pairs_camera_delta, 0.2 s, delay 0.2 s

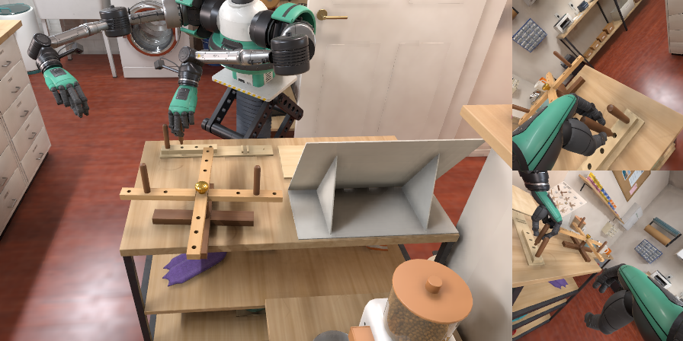R -520 -174 1203, 20 91 37, 63 17 -75, 44, tips 15 17 125, 24 77 125, 6 77 125, -10 40 66, -21 39 59. L -233 -123 1258, -2 79 61, 23 -59 78, 9, tips 15 -34 124, 24 -59 125, 6 -58 125, -10 -41 60, -21 -41 55. Base. Camera 757, 3 -80 -61

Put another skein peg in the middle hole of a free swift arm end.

R: position x=+0 y=+0 z=+0 grip=-1 thumb thumb_x=+0 thumb_y=+0 thumb_z=+0 index index_x=+0 index_y=+0 index_z=+0 middle middle_x=+0 middle_y=+0 middle_z=+0 ring ring_x=+0 ring_y=+0 ring_z=+0 little little_x=+0 little_y=+0 little_z=+0 | L: position x=+10 y=-23 z=-63 rotation rx=-0.3 ry=-0.2 rz=+0.2 grip=-9 thumb thumb_x=+1 thumb_y=-5 thumb_z=-1 index index_x=-1 index_y=+4 index_z=-1 middle middle_x=+0 middle_y=+2 middle_z=-1 ring ring_x=+0 ring_y=+0 ring_z=+0 little little_x=+0 little_y=+0 little_z=-1
